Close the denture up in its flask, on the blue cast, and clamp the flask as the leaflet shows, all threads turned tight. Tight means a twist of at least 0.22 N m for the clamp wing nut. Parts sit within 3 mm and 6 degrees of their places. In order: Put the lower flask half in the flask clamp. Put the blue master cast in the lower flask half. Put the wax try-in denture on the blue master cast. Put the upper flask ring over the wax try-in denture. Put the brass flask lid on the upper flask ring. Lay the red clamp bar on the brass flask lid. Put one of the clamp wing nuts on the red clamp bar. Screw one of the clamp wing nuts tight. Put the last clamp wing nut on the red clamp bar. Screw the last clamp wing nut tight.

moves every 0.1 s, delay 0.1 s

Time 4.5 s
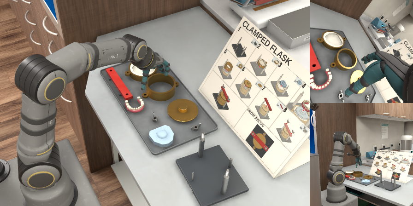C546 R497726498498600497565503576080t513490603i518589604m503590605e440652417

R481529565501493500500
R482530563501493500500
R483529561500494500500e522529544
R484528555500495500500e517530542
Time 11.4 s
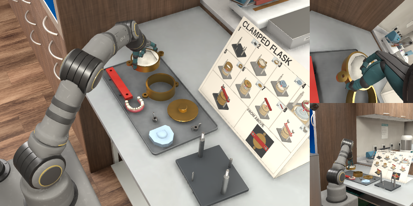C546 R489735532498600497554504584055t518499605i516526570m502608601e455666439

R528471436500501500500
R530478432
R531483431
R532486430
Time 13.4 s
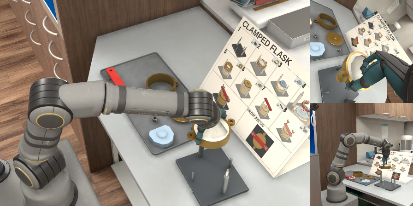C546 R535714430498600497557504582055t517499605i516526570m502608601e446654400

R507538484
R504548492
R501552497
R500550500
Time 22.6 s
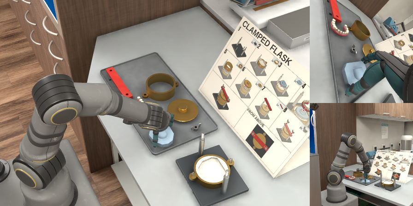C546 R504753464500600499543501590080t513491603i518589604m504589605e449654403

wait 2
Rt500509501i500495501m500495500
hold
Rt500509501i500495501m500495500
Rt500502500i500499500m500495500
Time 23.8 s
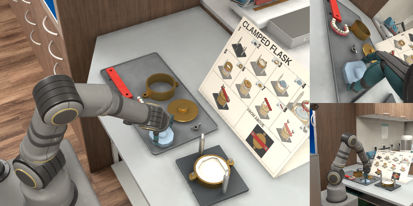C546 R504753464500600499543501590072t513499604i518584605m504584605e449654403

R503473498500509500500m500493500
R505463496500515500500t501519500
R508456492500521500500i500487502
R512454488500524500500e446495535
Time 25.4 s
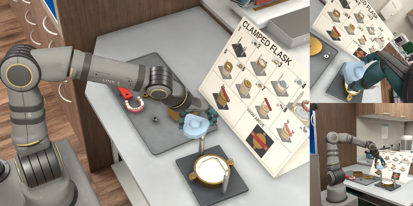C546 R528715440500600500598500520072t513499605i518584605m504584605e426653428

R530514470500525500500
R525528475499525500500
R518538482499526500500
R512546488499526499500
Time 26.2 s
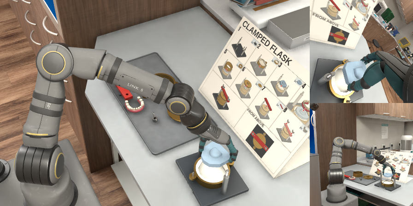C546 R541733427500600500594500465072t513499605i518584605m504584605e441665447

R500526499500512500500
R500515500
hold
hold
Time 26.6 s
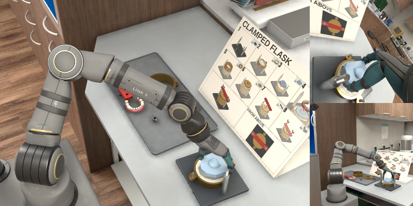C546 R541743427500600500587500450072t513499605i518584605m504584605e444673455

hold
hold
R499499499500500498500
R498498499502500494500
R497497499503501491500
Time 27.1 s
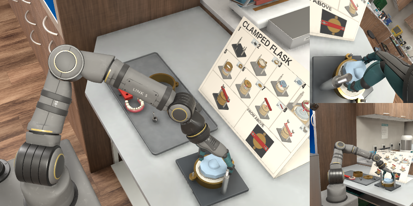C546 R541743427501600500586499450072t513499605i518584605m504584605e444673455

R496497499504501489500
R497498499503501490500
R498500499
R499502500
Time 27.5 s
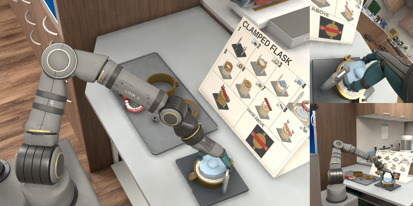C546 R540742427512599504586492449072t513499605i518584605m504584605e440671454

R500503500
hold
R499502499
R498501498
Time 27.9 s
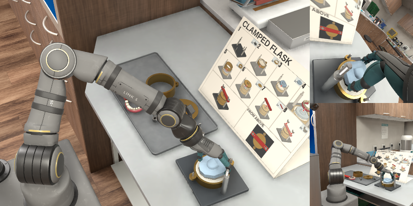C546 R540743427513599504585491449072t513499605i518584605m504584605e439671454

R497500498
R498500498499500502500
R500501499498500505500
R502504500496500509500
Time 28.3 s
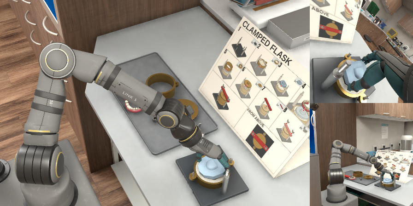C546 R539743427513599504585491449072t513500605i518584605m504584605e439670454

R504505501495500512500
R504506501495500512500
R503505501
R502505500
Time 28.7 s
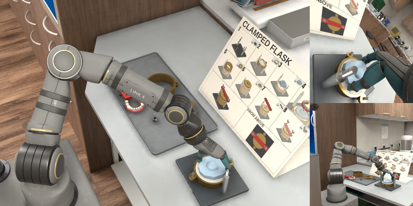C546 R540745427501600499586498449072t513500605i518584605m504584605e442674456

R501504500
R501503500
R501502500
hold
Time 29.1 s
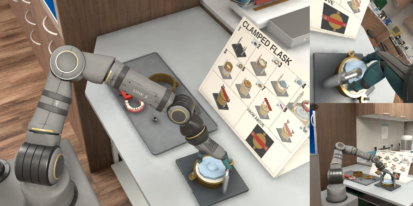C546 R540746427499600498586499449072t513499605i518584605m504584605e444675456

hold
Rt500510500i500493501m500496500
R501501500t500501500i500499500m500499500
R501500500t500499500i500501500m500501500
R501498500t500499500i500502500m500502500
R501491499t500499500i500502500m500503500
R500481499500498500500t500498500i500502499m500503500
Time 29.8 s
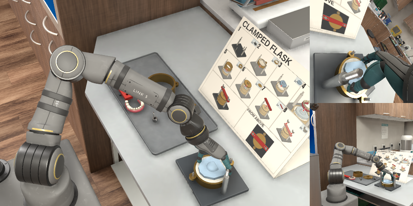C546 R540746427499600498586500449076t513497604i518586605m503585605e444675457

R500468499500494500500t500493499i500503499m500504500
R499458501501490500500t500494500i500501500m500501501
R498448503501486501500
R495442506501483501500
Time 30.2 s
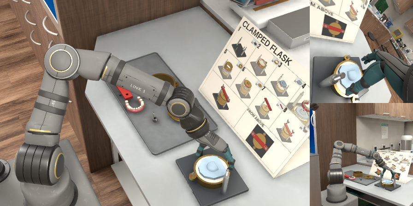C546 R540736427500600498589499455080t513490604i518589604m503588605e442672454

R489445512500482501500t500501500
R483453519500482500500e472480481
R477468528500482500500
R471481535500482500500
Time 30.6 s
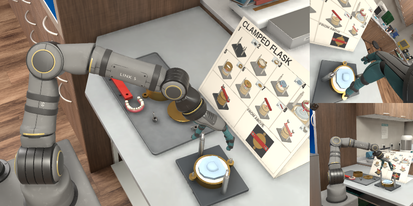C546 R536720432500600498596500473080t513491603i518588605m503588606e435663446

R465496542500479501500
R460508547501477501500
R458517550501475501500
R457522551501475501500
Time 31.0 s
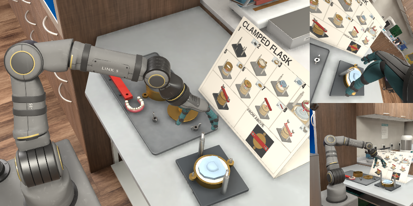C546 R525718445500600498600500495080t513491603i518588605m503588606e423660442

R457525552501474500500e474495483
R457526552501474501500
R457526552501474501500
R457526552500474501500
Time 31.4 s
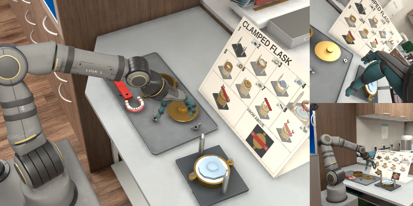C546 R512726462500600499597500523080t513491603i518588605m503588606e414658437

R457526552500474501500
R456527553501474501500
R456527552501476501500
R457527551501477501500
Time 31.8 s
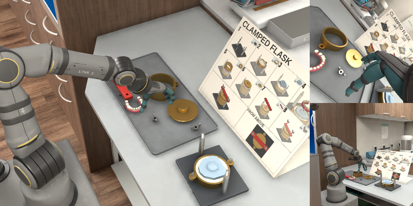C546 R498734478500600499587501550080t513491603i518588605m503588606e412656431

R461526547501480500500
R467524541501483500500
R475521531501487500500
R482519522501491501500
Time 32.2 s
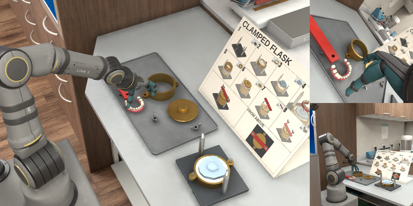C546 R485743493500600499574501567080t513491603i518588605m503588606e416655430

R489513513
hold
hold
hold
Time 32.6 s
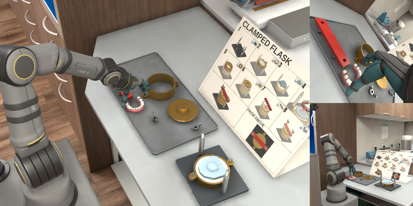C546 R481747497500600500570501571080t513491603i518588605m503588606e418655432

hold
hold
hold
R501500499
R502500499
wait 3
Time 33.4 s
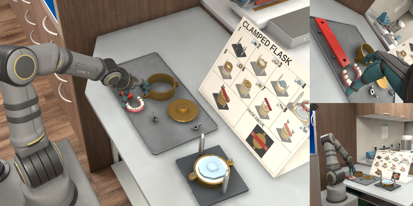C546 R482747497500600500570501571080t513491603i518588605m503588606e419655432

hold
R500505500500499500500t500505501i500495501m500496500
R499509500500499499500
R499513500i500495500
R500514500m500497500
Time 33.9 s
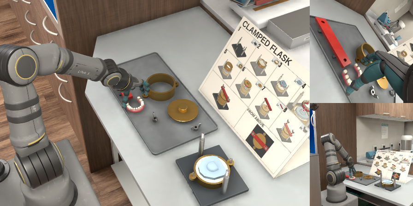C546 R481748497500600500570500572078t513494604i518584606m503585606e420655433

R501512500t500499501i500501500m500500499
R501510499t500505502i500497501m500498500
R501506499t500501500i500499500
Rt500503501i500495500m500498500
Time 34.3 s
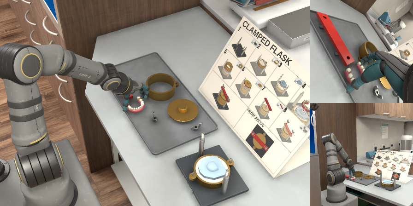C546 R481752498501600500570500572074t513496605i518583606m503583605e422656434

Rt500508501i500493500m500496500
Rt500515502i499490501m500494500
Rt500515501
Rt500495498i500507499m500503500
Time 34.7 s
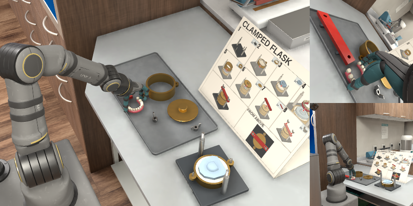C546 R481753497500600500570500572063t513501606i518575606m503579605e422656434

Rt500491498i500505499m500496500
Rm500495500
Rm500495500
Rm500495500
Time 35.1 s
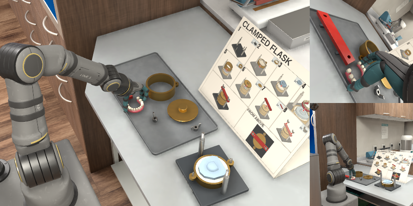C546 R481753497500600499570500572068t512496605i517579605m503575605e422656434

Rm500495500
Rm500495500
Rm500495500
Rm500495500
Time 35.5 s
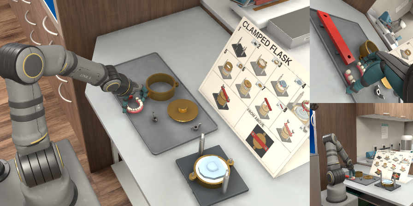C546 R481753497500600500570500572068t512494604i517579605m503570606e422656434

Rm500495500
Rt500502500i500499500m500499499
Rt500507501i500496500m500498499
Rt500512502i500493501m500497499
Rt500513502i500492501m500496499
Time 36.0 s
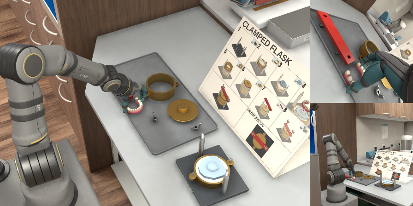C546 R481753497500600500570500572064t513495605i517578605m503567605e422656434

Ri500493500m500494499
R502496499500501500500
R504488497500502500500m500493499
R508479491500506500500t500511501m500492499
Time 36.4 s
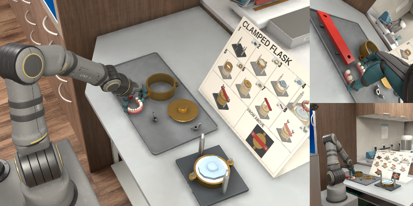C546 R481753497500600500570500572057t513499605i517571606m503567605e422656434

R514472483500511500500
R521468474500517500500t500511500i500497500
R528467467500521500500e469507501
R533468461501524500500e472509506
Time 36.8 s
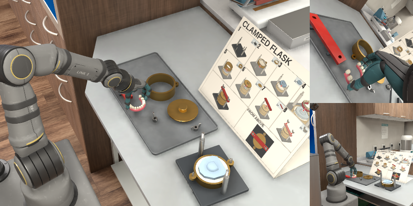C546 R485745493500600499576500565057t513500606i517571606m503567606e416656433

R536471458500525500500
R538473456500525500500
R539476455500525500500
R539477454500525500500t498510501m501492498
